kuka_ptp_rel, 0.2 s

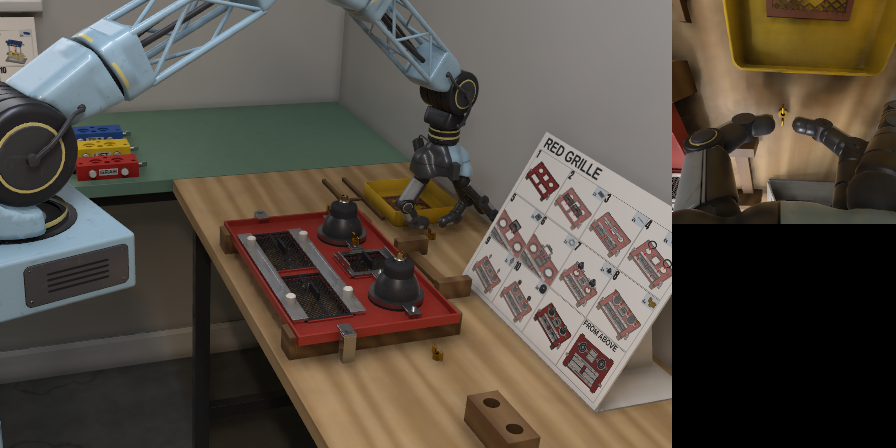R joints -3 59 -1 70 1 50 20, 893 31 -6, 0 0 -100, 95 -31 0, 21, tips 0 -23 158, 30 124 157, 0 21 161, -30 125 157. Torso joints 489. Camera -332 -1118 728, 59 70 -41, 78 -62 6

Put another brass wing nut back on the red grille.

PTP_REL {A1 -0.08, A2 0.87, A3 -0.07, A4 -0.18, A5 -0.02, A6 -0.80, A7 0.15}
GRIP(21.2)
